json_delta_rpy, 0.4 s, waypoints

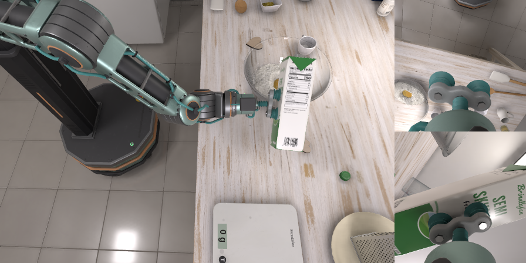R 791 -370 996, 100 1 1, -1 83 56, 0. L 515 0 1179, 0 0 -100, 0 100 0, 40. Camera 635 -738 1562, -7 45 -89, 100 4 -6

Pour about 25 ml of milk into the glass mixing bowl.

{"right": {"position": {"x": 4.6, "y": 5.0, "z": 2.1}, "rotation": {"roll": -9.7, "pitch": -0.5, "yaw": 0.1}}, "left": {"position": {"x": -1.3, "y": 0.3, "z": 0.6}}}
